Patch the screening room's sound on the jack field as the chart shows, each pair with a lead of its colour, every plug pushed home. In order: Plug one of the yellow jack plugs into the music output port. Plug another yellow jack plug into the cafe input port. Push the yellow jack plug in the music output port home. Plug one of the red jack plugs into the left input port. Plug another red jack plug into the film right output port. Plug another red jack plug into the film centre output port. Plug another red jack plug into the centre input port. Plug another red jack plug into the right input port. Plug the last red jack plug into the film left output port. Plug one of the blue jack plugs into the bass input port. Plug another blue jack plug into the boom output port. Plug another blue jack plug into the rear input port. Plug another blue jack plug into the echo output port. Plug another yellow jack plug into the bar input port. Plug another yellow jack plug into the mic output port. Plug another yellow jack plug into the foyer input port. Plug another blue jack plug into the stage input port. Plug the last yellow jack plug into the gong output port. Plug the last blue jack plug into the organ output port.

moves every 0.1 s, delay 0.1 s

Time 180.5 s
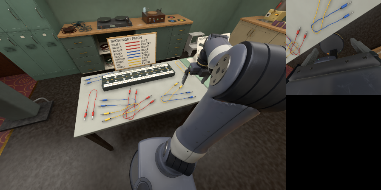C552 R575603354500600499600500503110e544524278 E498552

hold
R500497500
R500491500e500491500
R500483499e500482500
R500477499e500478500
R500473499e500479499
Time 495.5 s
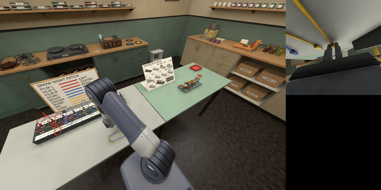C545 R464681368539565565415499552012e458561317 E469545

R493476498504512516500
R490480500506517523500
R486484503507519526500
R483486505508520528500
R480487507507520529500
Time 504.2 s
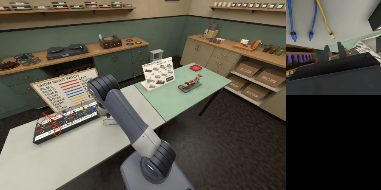C545 R470671365568564535453502588029e461559318 E469545

hold
hold
R501491497502503502500
R500481494503507504500
R498471486504514507500
R497466477505522508500
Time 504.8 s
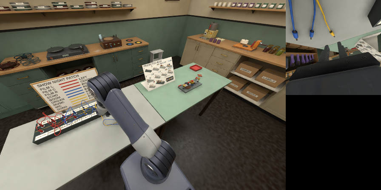C545 R469666363568566532460497591029e465553315 E469545

R495476466503528506500
R493494459499531503500
R493515461495531498500
R495530467492529495500
R497531478492522495500
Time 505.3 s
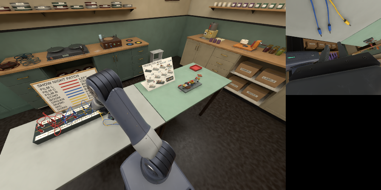C545 R466662345573568495511495599029e462556317 E469545

R499524487494514496500
R500513494
R501505498
R501501499500501500500
hold
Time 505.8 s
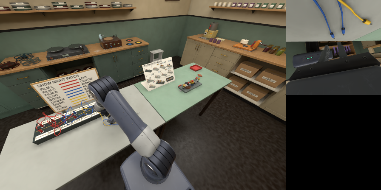C545 R465671340574564478528501596029e459564322 E469545

R501500500500500500500
hold
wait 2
R507502498
R514505496
R521511494500499500500
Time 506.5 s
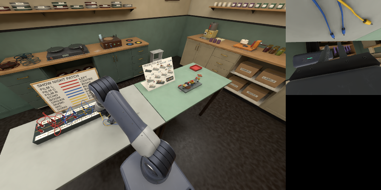C545 R467672339574563477529501596029e459564322 E469545

R525516493
R525521493
R520523494
R513521495
R508516497
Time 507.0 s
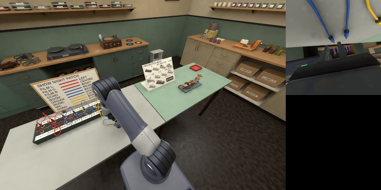C545 R478682336574563478528501596029e459568326 E469545

R504509499
R502505500
hold
hold
R501500500500499501471
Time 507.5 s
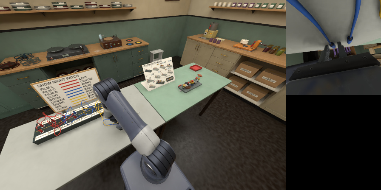C545 R479686335574563478528501596029e459570327 E469545

hold
hold
hold
hold
hold
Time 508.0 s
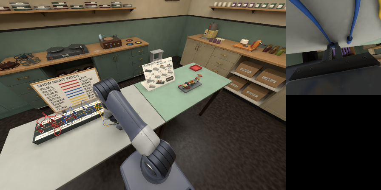C545 R479686336574564479527501596012e459569327 E469545

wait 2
R499494500
R497486501501500500500
R495478503505500501500
R493473506511501502500
R489475512520502505500
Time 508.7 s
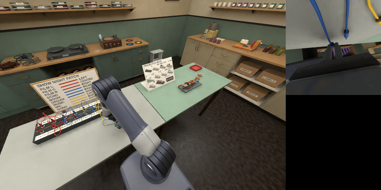C545 R477678337573567484528493596012e461562322 E469545

R486480518527502509500
R482483523530504513500
R477485528531506516500
R472486533530507519500
R468487536528508522500
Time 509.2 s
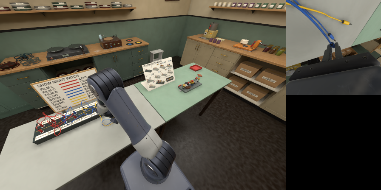C545 R465669351554582519544453577012e468548312 E469545

R466488538526510523500
R463488541524511525500
R461489543521511527500
R460490544519512528500
R459491545517513530500
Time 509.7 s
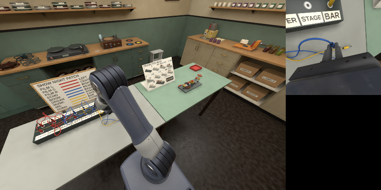C545 R444663374521585548579457543012e471546311 E469545

R459493543514512531500
R464497539510510529500
R468501534507509527500
R477504525505506519500
R487507515503503511500
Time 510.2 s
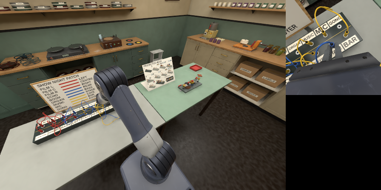C545 R426662392492579561597494521012e470550317 E469545

R495506506
hold
R502500500
R502500500
hold
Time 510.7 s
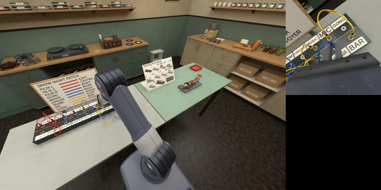C545 R423664394488577562598499520012e469553320 E469545

hold
R501499499500501501500
hold
R501499500500500500500
R502501500
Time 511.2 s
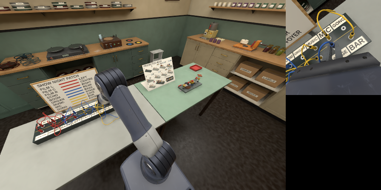C545 R423664394488577562598500519012e469553320 E469545

R502503499
R502505499
R501505499
R501505500
R501505500
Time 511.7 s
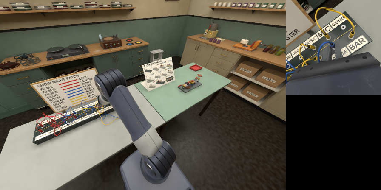C545 R424667394488577562598500520012e468555321 E469545

R502505500
R502505499
R502505499
R502506500
R502508500
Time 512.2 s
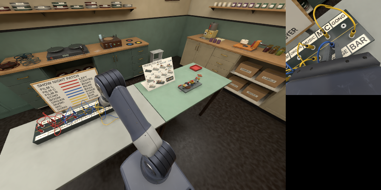C545 R424670394488577563598500520012e467556322 E469545

R502507500
R502507500
R502509500
R502510500499500500500
R502512500
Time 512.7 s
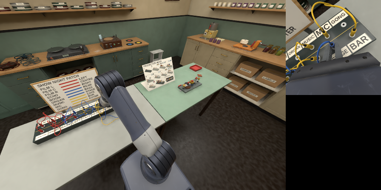C545 R423672395487577563598500520012e466558323 E469545

R502511500
R502510500
R501510500
R501512500
hold
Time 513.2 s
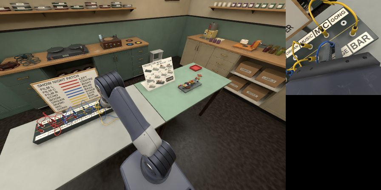C545 R423674395487576563598500520013e465559324 E469545

R502509500
R502507500
R502504500
R502502500
R502500500
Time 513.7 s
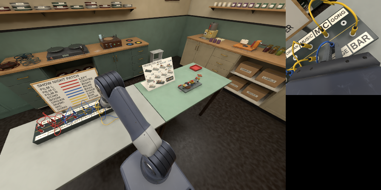C545 R424673394487577563598500520012e466558323 E469545

R502499500
hold
hold
R502499500500500500513
hold
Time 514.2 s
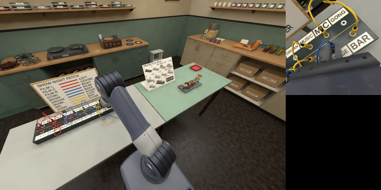C545 R424673394487577562598500520012e466558323 E469545

hold
hold
R501497498
R501492495
R502484490
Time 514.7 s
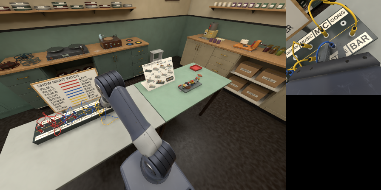C545 R424672394487577562598500520025e466557322 E469545

R504472484
R505462479500500499500
R507455477501498497500
R510454479503495491504
R514456483504490484500
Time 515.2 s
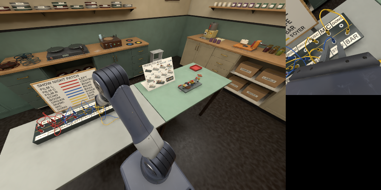C545 R427652384490576564597493523029e475543309 E469545

R518461488503487477500
R523469492502485471500
R525478493500484468500
R527487493496484467500
R528496492492485467500
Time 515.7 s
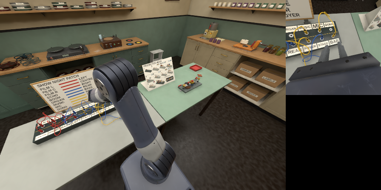C545 R437637379508575565575452546029e481536301 E469545

R529503491489486468500
R528510490486486469500
R526516491484487470500
R525522491481488470500
R523526491479488472500
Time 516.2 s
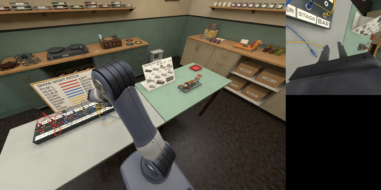C545 R453643373541577550519440578029e477540305 E469545

R521530492478489473500
R519534493476489474500
R516537493475490477500
R514540493474491479500
R511536494477493483500
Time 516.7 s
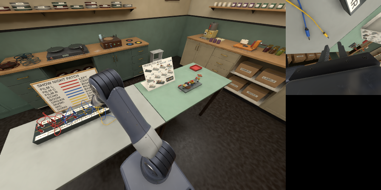C545 R462660370565570529484476596029e466552316 E469545

R508528496483495488500
R505518498490497493500
R502507499
R501502499
hold
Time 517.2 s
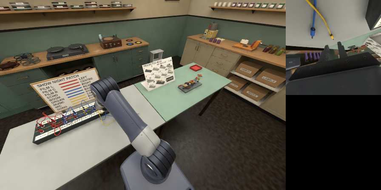C545 R464671368575564518475501597029e459566323 E469545

hold
hold
R509501501500500500496
R517505502
R524510503500501500500
R528515504
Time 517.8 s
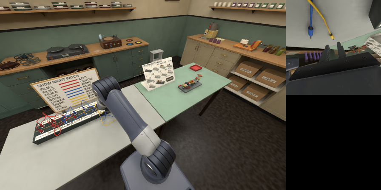C545 R470674369575564518476501597025e461566326 E469545

R528520504
R525523503
R517521502
R510517501
R504511501
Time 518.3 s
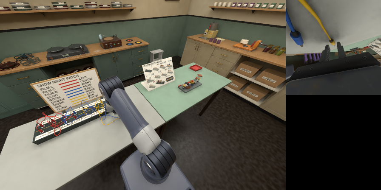C545 R481685371575564518476501597025e463571332 E469545

R502505500
R501501499500501501500
hold
hold
R501500500500500500475
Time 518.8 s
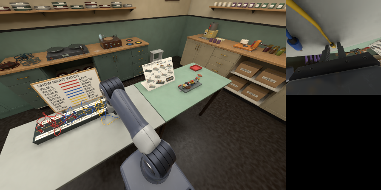C545 R481686371575564517477501597025e463572333 E469545

hold
hold
hold
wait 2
R499494499
R498485499499500501500
